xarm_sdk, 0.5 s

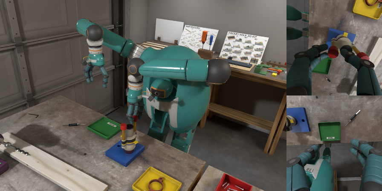R 384 -222 271, 0 0 -100, -1 -100 0, 79, tips 0 -49 145, 12 48 146, -12 48 147. L 418 28 183, 0 0 -100, 99 17 0, 30, tips 0 24 146, 12 -23 147, -12 -23 147. Base. Camera 1101 511 721, -75 -48 -45, -56 83 4
right.set_servo_cartesian([383.7, -222.2, 271.1, 179.9, 0.1, -0.5])
right.set_gripper_position(535)
right.move_thumb(0.0, -48.6, 145.4)
right.move_index(11.5, 47.7, 146.4)
right.move_middle(-11.5, 48.0, 146.8)
left.set_servo_cartesian([417.5, 28.4, 183.5, 179.9, 0.1, 99.7])
left.set_gripper_position(202)
left.move_thumb(0.0, 24.1, 145.7)
left.move_index(11.5, -23.1, 146.8)
left.move_middle(-11.5, -22.8, 146.7)
base.move(0.0, 0.0, 0.0)

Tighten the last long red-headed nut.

right.set_servo_cartesian([383.6, -222.3, 271.2, 179.9, 0.1, -0.5])
right.set_gripper_position(538)
right.move_thumb(0.0, -48.8, 145.3)
right.move_index(11.5, 48.1, 146.4)
right.move_middle(-11.5, 48.4, 146.8)
left.set_servo_cartesian([415.7, 30.1, 183.4, 180.1, -0.3, 166.3])
left.set_gripper_position(160)
left.move_thumb(0.0, 19.1, 145.6)
left.move_index(11.5, -18.1, 146.8)
left.move_middle(-11.5, -18.8, 146.7)
base.move(-0.1, -0.1, 0.0)
